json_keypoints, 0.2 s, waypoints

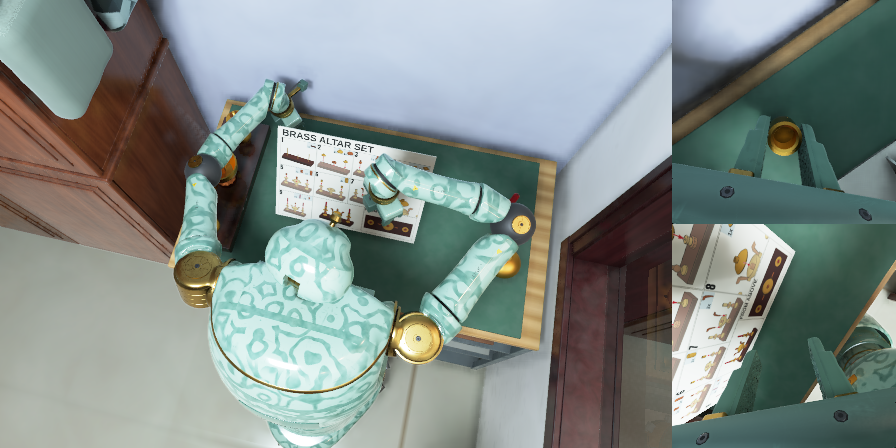R 400 -101 266, 0 -1 -100, -76 -65 0, 47. L 706 222 57, 21 -21 -96, -71 -70 0, 28. Base. Camera -72 -143 1444, 33 11 -94, 26 -96 -2
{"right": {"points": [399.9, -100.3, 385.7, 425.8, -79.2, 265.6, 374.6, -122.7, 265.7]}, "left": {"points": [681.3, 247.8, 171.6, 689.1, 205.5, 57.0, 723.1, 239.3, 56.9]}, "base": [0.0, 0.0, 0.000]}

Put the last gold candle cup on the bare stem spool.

{"right": {"points": [399.5, -100.2, 385.8, 425.5, -79.0, 265.8, 374.3, -122.6, 265.8]}, "left": {"points": [674.9, 263.9, 205.9, 691.9, 231.2, 91.3, 706.3, 245.0, 91.2]}, "base": [0.0, -0.2, 0.000]}
